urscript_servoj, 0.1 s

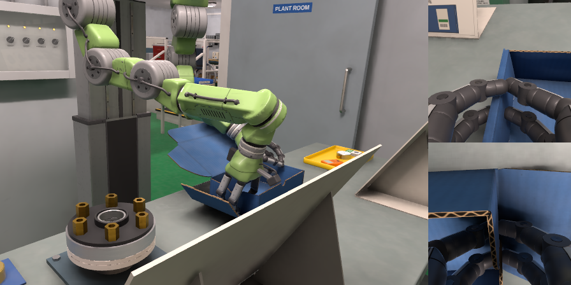R joints -9 26 45 18 135 131 -128, 555 -110 900, -26 0 -97, 0 -100 0, 0, tips 18 -8 143, 18 4 142, -18 7 143, -18 -5 143. L joints -28 -36 55 79 119 68 -65, 546 114 944, 81 22 -54, 18 -97 -14, 0, tips 18 11 143, 18 1 138, -18 -12 145, -18 12 144. Torso joints 769. Base. Camera 999 -721 1269, -62 74 -27, 76 65 5
servoj([-0.1597, 0.4519, 0.7906, 0.3098, 2.3560, 2.2843, -2.2347]) # right
rq_move(255) # right
set_thumb([0.018, -0.008, 0.143]) # right
set_index([0.018, 0.004, 0.142]) # right
set_middle([-0.018, 0.007, 0.143]) # right
set_ring([-0.018, -0.005, 0.143]) # right
servoj([-0.4852, -0.6207, 0.9515, 1.3847, 2.0719, 1.1908, -1.1388]) # left
rq_move(255) # left
set_thumb([0.018, 0.011, 0.143]) # left
set_index([0.018, 0.001, 0.138]) # left
set_middle([-0.018, -0.012, 0.145]) # left
set_ring([-0.018, 0.012, 0.144]) # left
set_torso([0.769])
set_base([0.000, 0.000, 0.0000])

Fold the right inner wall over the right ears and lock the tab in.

servoj([-0.1599, 0.4622, 0.7547, 0.3040, 2.3659, 2.2688, -2.2252]) # right
set_thumb([0.018, 0.010, 0.134]) # right
set_index([0.018, -0.021, 0.126]) # right
set_middle([-0.018, -0.021, 0.126]) # right
set_ring([-0.018, 0.022, 0.125]) # right
servoj([-0.4800, -0.6186, 0.9427, 1.3702, 2.0833, 1.1971, -1.1401]) # left
set_thumb([0.018, 0.007, 0.142]) # left
set_index([0.018, -0.001, 0.140]) # left
set_middle([-0.018, 0.002, 0.140]) # left
set_ring([-0.018, 0.001, 0.140]) # left
set_torso([0.767])
set_base([0.000, 0.000, -0.0002])
